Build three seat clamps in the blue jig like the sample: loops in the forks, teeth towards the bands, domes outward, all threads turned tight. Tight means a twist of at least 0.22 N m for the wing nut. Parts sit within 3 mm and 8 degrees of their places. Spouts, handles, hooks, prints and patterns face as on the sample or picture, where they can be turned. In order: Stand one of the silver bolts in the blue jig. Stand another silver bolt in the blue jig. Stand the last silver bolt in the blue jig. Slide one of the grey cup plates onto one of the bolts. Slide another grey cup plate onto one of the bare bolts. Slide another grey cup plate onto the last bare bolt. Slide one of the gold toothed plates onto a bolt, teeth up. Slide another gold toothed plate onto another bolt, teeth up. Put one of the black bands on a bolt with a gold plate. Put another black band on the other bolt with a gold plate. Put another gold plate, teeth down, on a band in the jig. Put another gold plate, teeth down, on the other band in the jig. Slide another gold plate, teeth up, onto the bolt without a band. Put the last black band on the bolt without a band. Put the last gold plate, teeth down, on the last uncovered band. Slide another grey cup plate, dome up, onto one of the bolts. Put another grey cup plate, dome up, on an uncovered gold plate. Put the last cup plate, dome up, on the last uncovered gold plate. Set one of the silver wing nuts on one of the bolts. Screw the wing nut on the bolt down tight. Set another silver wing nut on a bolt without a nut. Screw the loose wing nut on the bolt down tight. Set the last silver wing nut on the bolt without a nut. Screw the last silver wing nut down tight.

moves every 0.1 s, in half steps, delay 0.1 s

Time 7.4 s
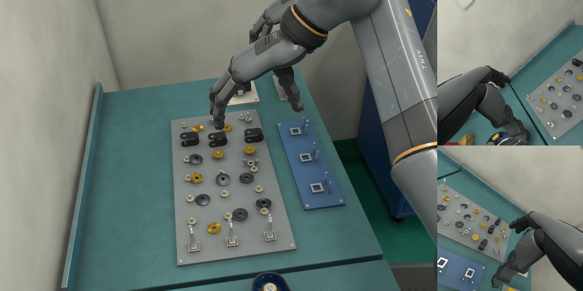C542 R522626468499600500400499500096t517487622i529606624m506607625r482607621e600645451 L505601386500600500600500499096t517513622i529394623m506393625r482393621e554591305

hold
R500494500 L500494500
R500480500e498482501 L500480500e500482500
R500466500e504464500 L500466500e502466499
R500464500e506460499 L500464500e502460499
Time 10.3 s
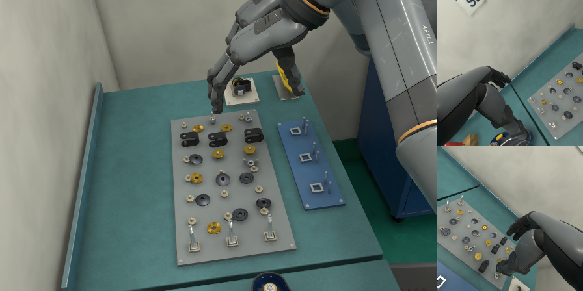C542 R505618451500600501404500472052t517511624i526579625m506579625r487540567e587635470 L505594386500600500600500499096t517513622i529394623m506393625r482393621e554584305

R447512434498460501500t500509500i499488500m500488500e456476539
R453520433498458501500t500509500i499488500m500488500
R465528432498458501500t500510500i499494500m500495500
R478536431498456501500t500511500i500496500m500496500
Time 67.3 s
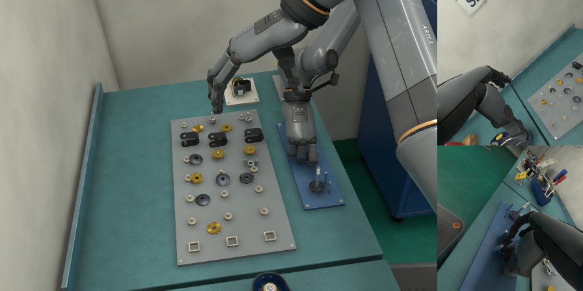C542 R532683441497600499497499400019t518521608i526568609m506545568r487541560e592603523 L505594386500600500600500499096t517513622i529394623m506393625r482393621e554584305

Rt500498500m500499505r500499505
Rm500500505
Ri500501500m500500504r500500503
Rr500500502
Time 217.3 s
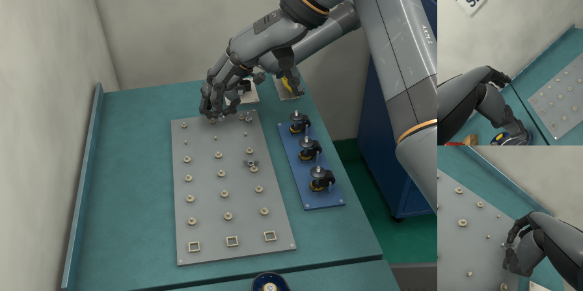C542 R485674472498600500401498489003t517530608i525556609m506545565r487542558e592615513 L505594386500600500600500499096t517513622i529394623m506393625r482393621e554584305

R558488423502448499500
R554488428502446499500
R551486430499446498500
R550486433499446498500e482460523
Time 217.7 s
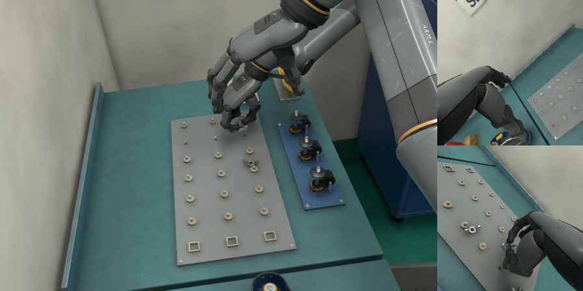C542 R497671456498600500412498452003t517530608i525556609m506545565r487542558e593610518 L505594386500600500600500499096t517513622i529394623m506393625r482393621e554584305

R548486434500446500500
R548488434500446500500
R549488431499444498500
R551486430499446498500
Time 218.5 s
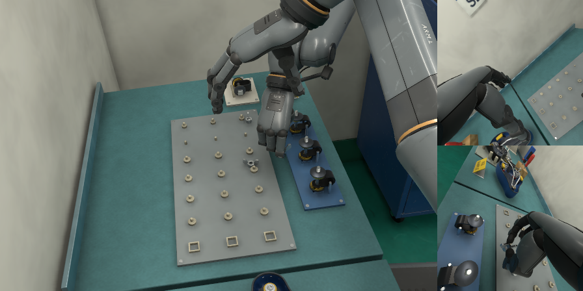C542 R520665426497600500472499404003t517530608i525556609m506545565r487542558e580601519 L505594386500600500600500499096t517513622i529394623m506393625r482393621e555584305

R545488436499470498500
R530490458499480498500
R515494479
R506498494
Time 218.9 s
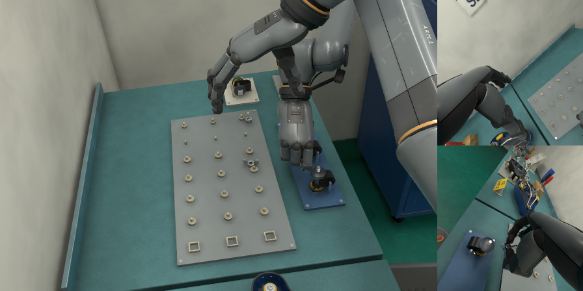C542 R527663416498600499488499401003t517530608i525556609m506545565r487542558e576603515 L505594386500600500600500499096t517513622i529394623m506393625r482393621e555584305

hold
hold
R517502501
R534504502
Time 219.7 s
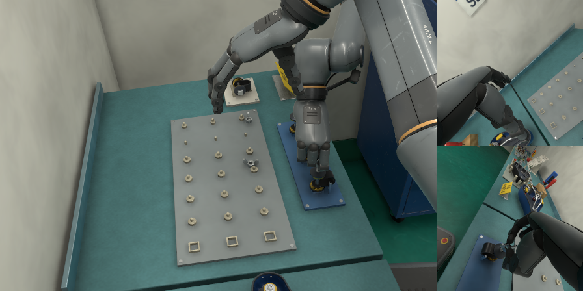C542 R535665416499600499488499401003t517530608i525556609m506545565r487542558e581604518 L506594386500600500600500499096t517513622i529394623m506393625r482393621e555584305

R496506498
R496506498
R499504498
R500504500
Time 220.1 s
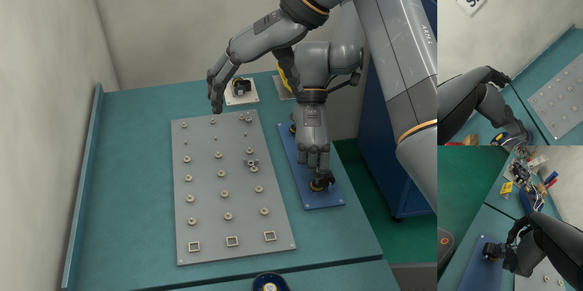C542 R535666416499600499488499401003t517530608i525556609m506545565r487542558e581604517 L505594386500600500600500499096t517513622i529394623m506393625r482393621e555584305

R500506500
R500506500
hold
hold
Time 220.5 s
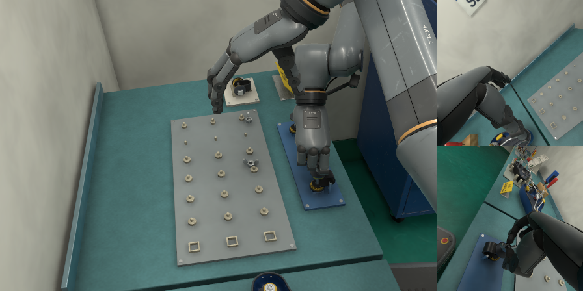C542 R535667416499600499488499401003t517530608i525556609m506545565r487542558e581605517 L505594386500600500600500499096t517513622i529394623m506393625r482393621e555584305

R502500499
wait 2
R500500500
R500502500
R500504500
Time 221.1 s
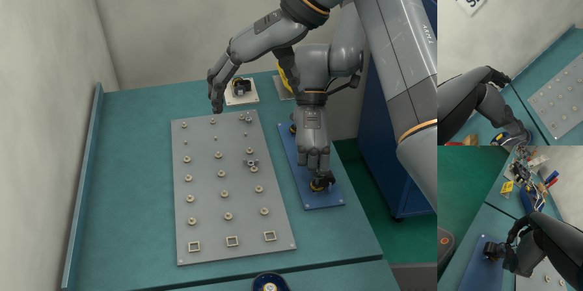C542 R535668416499600499488499401003t517530608i525556609m506545565r487542558e581605517 L505594386500600500600500499096t517513622i529394623m506393625r482393621e555584305

R500504500500506500500
R499502503500538500500
R500502504500574500500
R500502504500592500500
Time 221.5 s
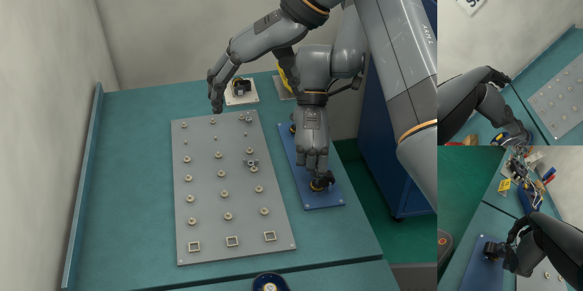C542 R534668416499600499477499403003t516530608i525556609m506545565r487542558e584607517 L505594386500600500600500499096t517513622i529394623m506393625r482393621e555584305

R500502504500596500500
R500502504500596500500
R502502503500598500500
R502502503500598500500t503504498
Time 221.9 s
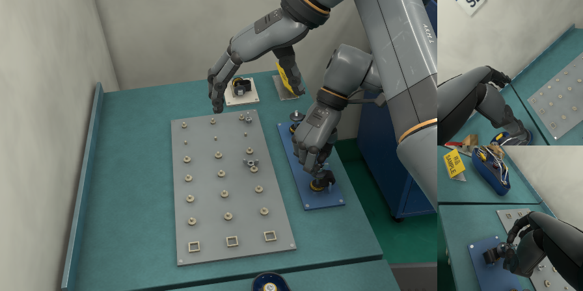C542 R535668417499600499421499438003t516530608i525556609m506545565r487542558e605623508 L506594386500600500600500498096t517513622i529394623m506393625r482393621e555584305

R503502505500598500500
R505502504502596499500e542546391
R506502501502590499500
R503502501503558501500
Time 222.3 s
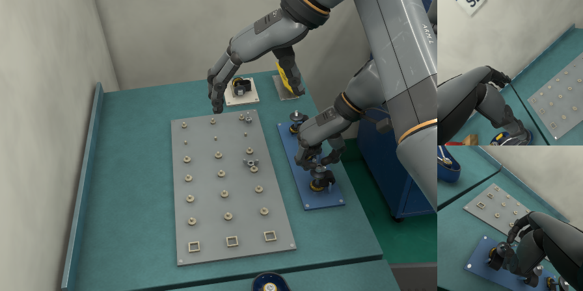C542 R535668418499600498400499504004t517530608i525556609m506545565r487542558e618635486 L506594386500600500600500499096t517513622i529394623m506393625r482393621e554584305

hold
hold
hold
Rt501502499i500498499
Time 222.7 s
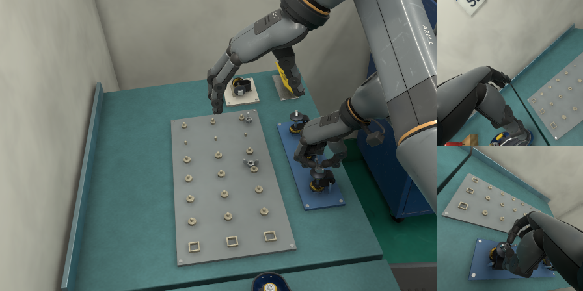C542 R536668418499600499404499529004t517530607i525556609m506545565r487542558e620638477 L506594386500600500600500499096t517513622i529394623m506393625r482393621e554584305

Rt499500500i500499500
Rt500499500i500501500
Rt500498500i500502500
Rt500497500i500503500
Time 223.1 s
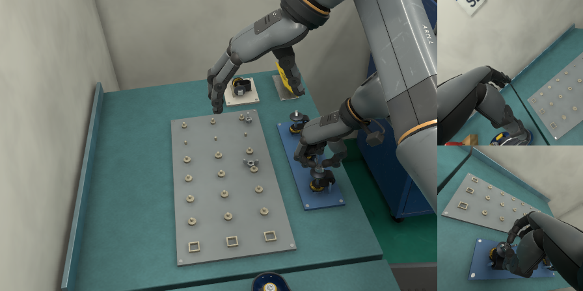C542 R536668418499600499404499529004t517530607i525556609m506545565r487542558e620638477 L505594386500600500600500499096t517513622i529394623m506393625r482393621e554584305

Rt500497500i500504500
Ri500506500m500499504r500499503
Rt500501500m500499507r500499505
Rm500499507r500499506
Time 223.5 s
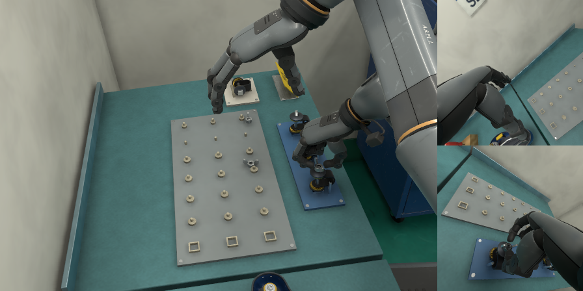C542 R536668418499600499404499529010t517526607i525561609m506544566r487542559e620638477 L505594386500600500600500499096t517513622i529394623m506393625r482393621e554584305

Rm500500505r500499505
R500496500500478500500t500501500m500500503
R501490497500436500500r500500502
R499486498500406500500m500500501e466462611
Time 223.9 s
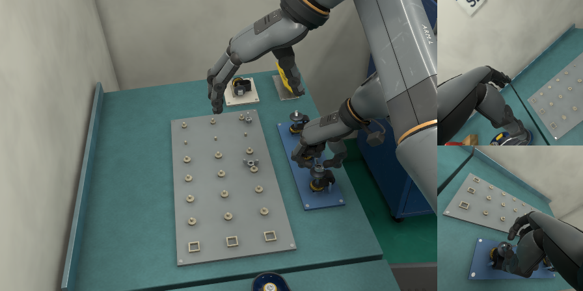C542 R536668417499600499401499517009t517528607i525564609m506543574r487540566e619636484 L505594385500600500600500499096t517513622i529394623m506393625r482393621e554584305

R497484499498394501500e447448623
R497484499498394501500e433436615
R498488497500394500500
R498492497500394500500
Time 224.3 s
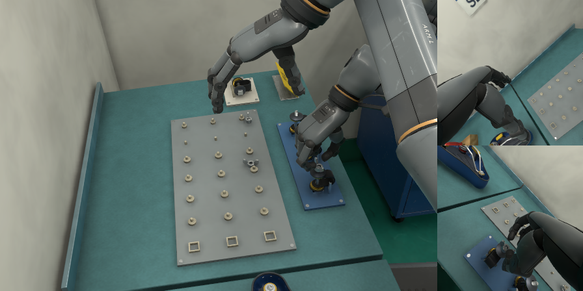C542 R535665417499600500417499445009t517528607i525564609m506543574r487540566e605624507 L505594386500600500600500498096t517513622i529394623m506393625r482393621e554584305

R498496497500392500500
R498498497497394499500
R497498499499394498500e388418513
R499498498499394498500
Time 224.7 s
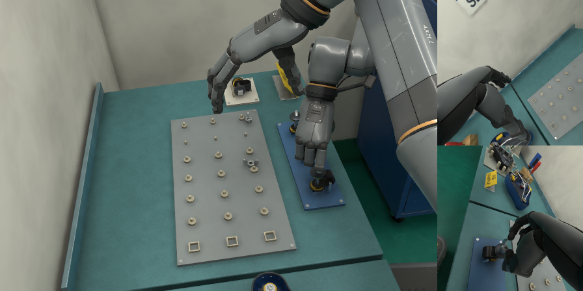C542 R535665417498600500480499402009t517528607i525564609m506543574r487540566e582605517 L505594386500600500600500499096t517513622i529394623m506393625r482393621e555584305

R501496494499394498500
R501496494499394498500
R501498494500394500500
R502504496500392500500
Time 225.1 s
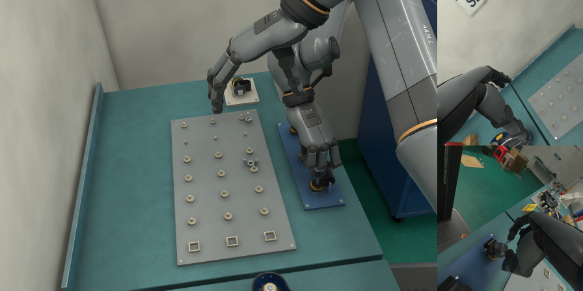C542 R535664416498600499555500416009t517528607i525564609m506543574r487540566e563599508 L505594386500600500600500499096t517513622i529394623m506393625r482393621e555584305

R503510498502392499500
R503516498502440499500
R501518497502522499500
R499516503501582497500
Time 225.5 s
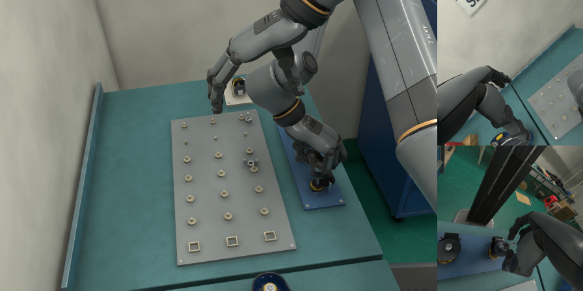C542 R535667415498600499590501456009t517528607i525564609m506543574r487540566e557600499 L505594385500600500600500499096t517513622i529394623m506393625r482393621e555584305

R500508507499604498500
R500502507500608500500
R499500503500608500500
R497500499498606501500
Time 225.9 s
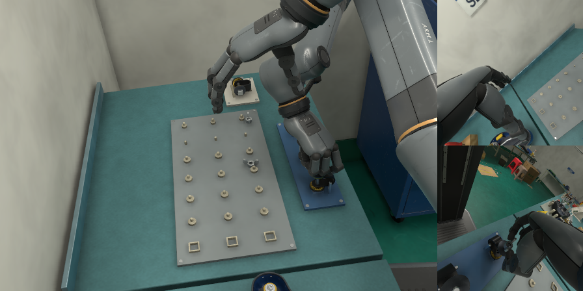C542 R535669417499600500536500407009t516528607i525564609m506543574r487540566e572602513 L506594386500600500600500498096t517513622i529394623m506393625r482393621e555584305

R500498500498606501500t501501500e597542531
R501498502498606501500
R501498502498608501500
R501498502498608501500t501501500i500500499e625594447
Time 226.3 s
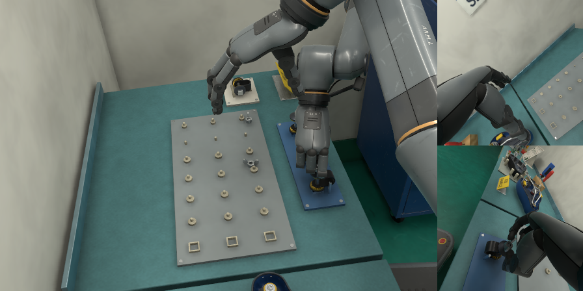C542 R535669417499600500460500408009t517529608i525564609m506543574r487540566e593614515 L505594386500600500600500499096t517513622i529394623m506393625r482393621e554584305

R501500502498608501500
R501500502500608500500t502501500
R502500503501610502500
R502500503501610502500e564556380
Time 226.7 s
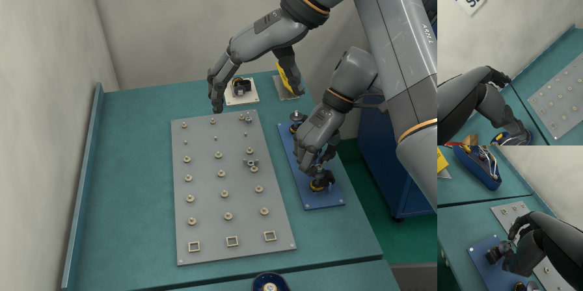C542 R536669417500600498411499454009t517529608i526564608m506543574r487540566e611628502 L506594386500600500600500498096t517513622i529394623m506393625r482393621e554584305

R503500501502608499500
R502496499502558499500
R499492498501470502500
R496490500502406503500i500500501e460464610
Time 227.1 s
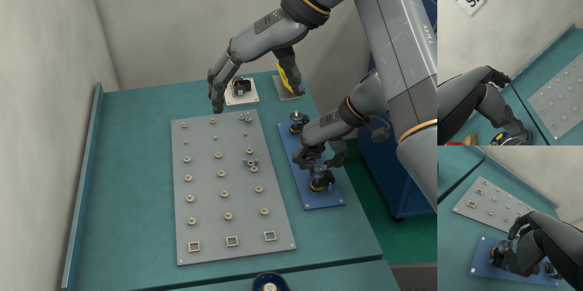C542 R536668417500600498402500517009t518529608i526564608m506543574r487540566e621637480 L506594385500600500600500499096t517513622i529394623m506393625r482393621e554584305

R497490502501384502500t499500500e434444631
R497488499500380500500e412426623
R497488495500380500500e393410607
R496488493498382501500e377400586
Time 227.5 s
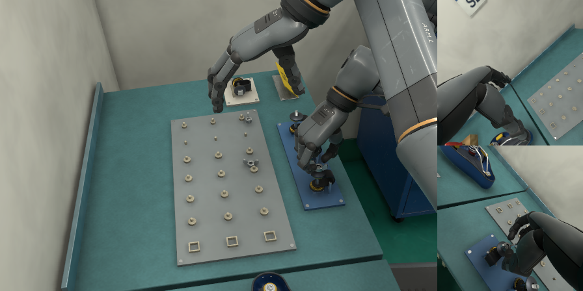C542 R536667418499600500417499444008t518529608i526564609m506543574r487540566e609626504 L506594386500600500600500498096t517513622i529394623m506393625r482393621e554584305

R497488495497386499500e371396557
R498490497499386498500e374406525
R499492498499384498500e383430491
R501496497499382498500e395458464
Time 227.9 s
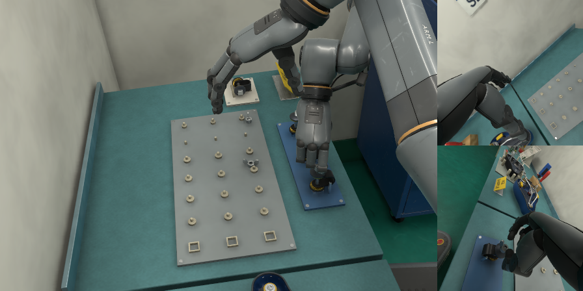C542 R535665417498600500497500400008t517529608i526564609m506543574r487540566e577603516 L505594386500600500600500499096t517513622i529394623m506393625r482393621e555584305

R503496493499380498500
R503496493500380500500
R503496493500380500500
R505498497502380499500
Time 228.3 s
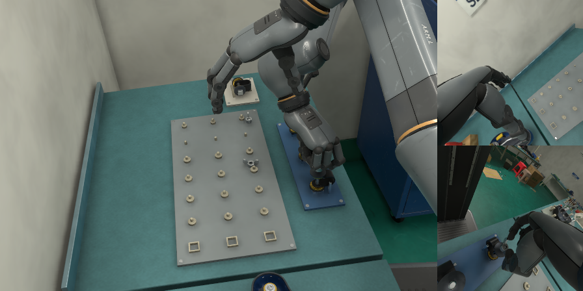C542 R535664416497600499574501433008t517529608i526564609m506543574r487540566e559600502 L505594386500600500600500499096t517513622i529394623m506393625r482393621e554584305

R505498497502380499500
R505502497502380499500
R506510499503380501500e452476419
R504516500503424501500e462464446
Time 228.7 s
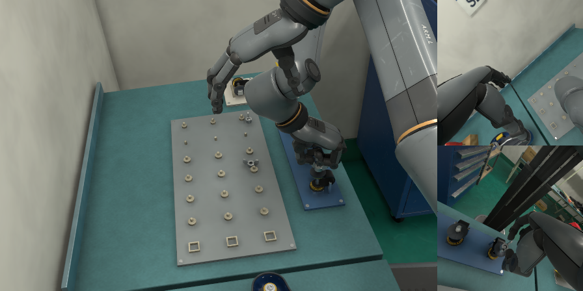C542 R536665415499600498600501503008t517529608i526564609m506543574r487540566e550598489 L505594386500600500600500499096t517513622i529394623m506393625r482393621e554584305

R500518500502514499500e493486500
R497516499500588500500e528518549
R495510503499616498500e549530575
R496502505499620498500
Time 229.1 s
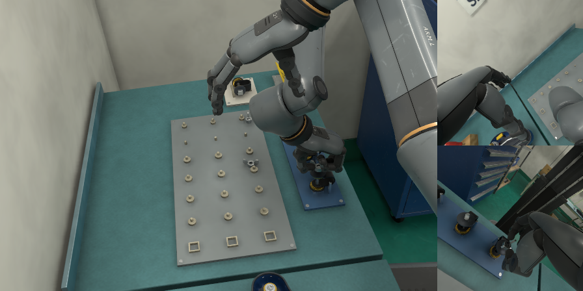C542 R536668415498600499600502495008t517529608i526564609m506543574r487540566e550598491 L505594385500600500600500499096t517513622i529394623m506393625r482393621e555584305

R497500502499620498500
R497500499500620500500
R498500501500620500500i500499499
R498498504497618499500
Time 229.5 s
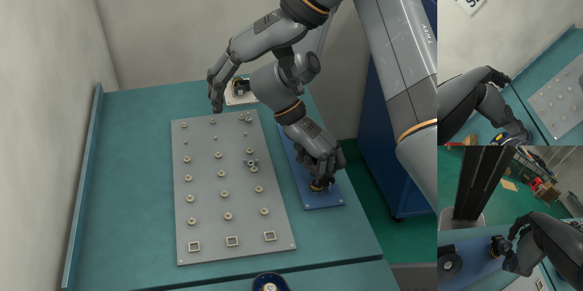C542 R535669416498600500569501427008t517529608i526564609m506543574r487540566e561600505 L505594386500600500600500498096t517513622i529394623m506393625r482393621e554584305

R499498506497614499500
R499498503497610499500
R503498501497608499500e610564514
R503498501498610501500t501500500
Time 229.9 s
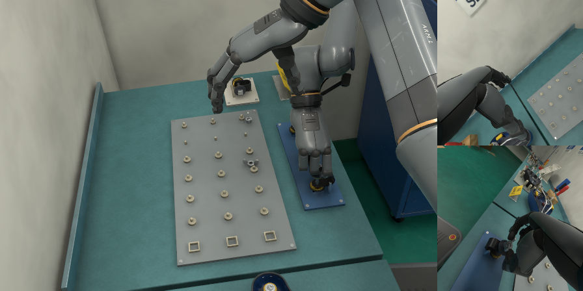C542 R535669417500600500483500401008t517529608i526564609m506543574r487540566e584607517 L505594386500600500600500498096t517513622i529394623m506393625r482393621e555584305

R503498501499614503500t501500499
R501498502499618503500
R501500502498622501500
R502500503500622500500
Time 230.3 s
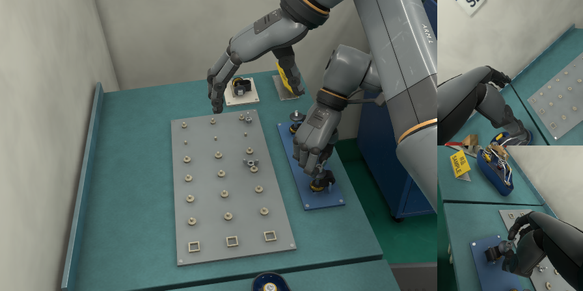C542 R535669417500600499416499446009t517528607i525564609m506543574r487540566e610627503 L506594386500600500600500499096t517513622i529394623m506393625r482393621e554584305

R504498502500622500500e567566366
R503498501503614501500
R503498501503572501500t501501500
R502498499501528502500
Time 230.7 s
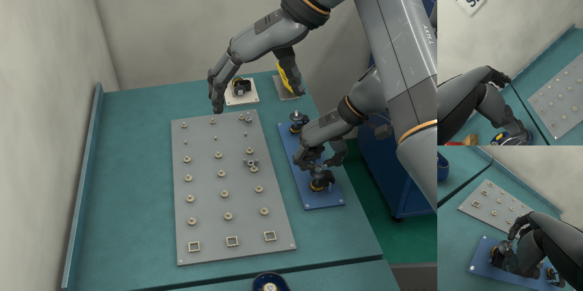C542 R536669417499600499403500524009t517528607i525564609m506543574r487540566e620638479 L506594386500600500600500499096t517513622i529394623m506393625r482393621e554584305

hold
R499500503500502500500i500500501
R499498503500494500500t501501500
R497496499500452500500
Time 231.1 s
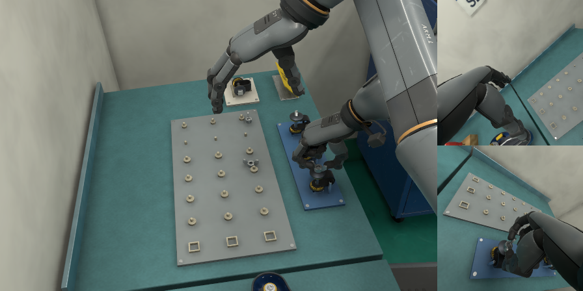C542 R536669418499600499404499529009t517529607i525564609m506543574r487540566e620638478 L506594386500600500600500499096t517513622i529394623m506393625r482393621e554584305

R496492498500408500500e467466610
R496490500501386502500i500500499e444446632
R497488502501380502500e426428627
R496488498500380500500t499500500e406414613
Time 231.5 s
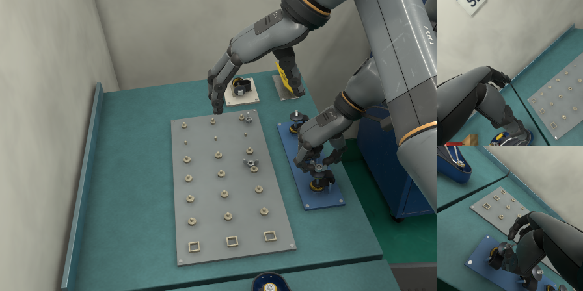C542 R536667417499600500407499464008t518529607i525564609m506543574r487540566e610628503 L506594386500600500600500499096t517513622i529394623m506393625r482393621e554584305

R497488495499382498500e385400596
R499488494499386498500
R498488497497390499500
R497492499497390499500e385414508
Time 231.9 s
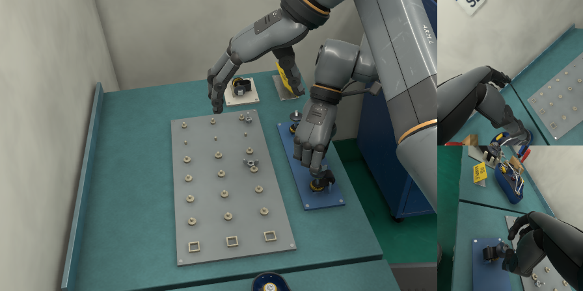C542 R535665416498600500466500406008t517529607i525564609m506543574r487540566e585607517 L505594386500600500600500499096t517513622i529394623m506393625r482393621e555584305

R499494498500390500500e397442479
R502496496500386500500
R503496493499382498500
R503496493499380498500
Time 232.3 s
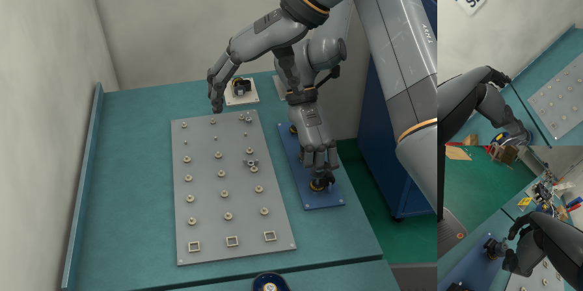C542 R535665416497600500545501411008t517529607i525564609m506543574r487540566e564598510 L505594386500600500600500499096t517513622i529394623m506393625r482393621e554584305

R504498495502380499500
R503498498502380499500
R506498499502380499500
R506504499502380499500
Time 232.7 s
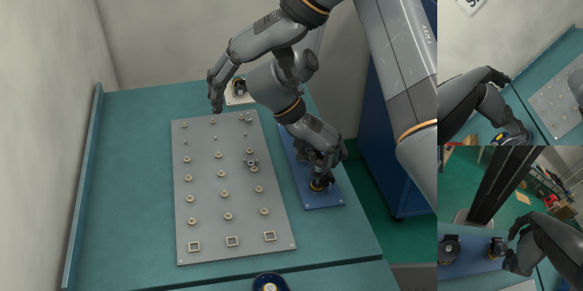C542 R536665416498600499597501477008t517529607i525564609m506543574r487540566e550597492 L505594386500600500600500499096t517513622i529394623m506393625r482393621e554584305

R504512500503382501500e457480421
R503518501503450501500e471472461
R500518500500544500500e502490518
R497514502499602498500e534520561
